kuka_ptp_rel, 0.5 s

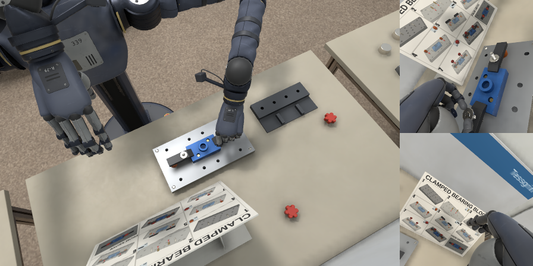R joints 131 10 -83 94 -85 97 -96, 438 54 403, 0 0 -100, 100 0 0, 96, tips 15 -12 123, 21 106 124, 4 106 125, -13 107 122, -28 104 102. L joints 71 90 -81 125 85 -44 0, 429 324 71, 0 0 -100, -82 57 0, 8, tips 17 -30 107, 18 -62 108, 6 -45 65, -10 -42 57, -22 -41 52. Torso joints 675. Base. Camera 722 171 825, -40 11 -91, 36 93 -5

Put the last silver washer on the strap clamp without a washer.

L: PTP_REL {A1 -1.17, A2 -0.31, A3 -0.83, A4 -0.34, A5 -1.31, A6 1.64, A7 0.19}
L: GRIP(0.0)
